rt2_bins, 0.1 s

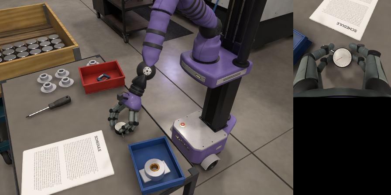R 691 212 870, 63 21 -75, 32 -95 0, 36, tips 19 -27 145, 18 25 145, -18 34 146, -18 -34 147. Camera 908 806 1555, -38 -66 -65, -86 50 0

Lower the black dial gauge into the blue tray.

0 128 128 128 128 128 128 255 128 131 127 128 125 127 128 125 126 128 132 126
